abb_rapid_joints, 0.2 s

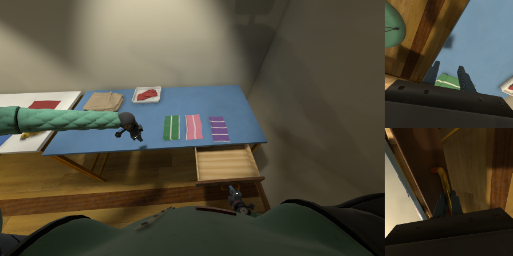R joints -24 51 -49 115 -54 -50 8, 328 -279 727, 79 0 -61, -61 -1 -79, 12. L joints 85 59 -120 117 59 -57 0, 636 313 959, 17 0 -99, 93 33 16, 44. Torso joints 917. Base. Camera 134 -4 1669, 61 -4 -79, -6 -100 0
T_ROB_R: MoveAbsJ [-24.3,50.6,-48.9,115.4,-53.7,-50.3,8.2], vmax, fine, tool0;
T_ROB_R: g_MoveTo 11.7;
T_ROB_L: MoveAbsJ [84.5,58.5,-119.7,117.1,59.0,-57.4,-0.5], vmax, fine, tool0;
T_ROB_L: g_MoveTo 44.2;
Set_torso [916.8];
Set_base [0.0,0.0,0.0];

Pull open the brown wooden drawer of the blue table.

T_ROB_R: MoveAbsJ [-24.5,50.9,-48.9,115.6,-53.4,-50.1,8.5], vmax, fine, tool0;
T_ROB_R: g_MoveTo 26.7;
Set_base [0.1,0.0,0.0];
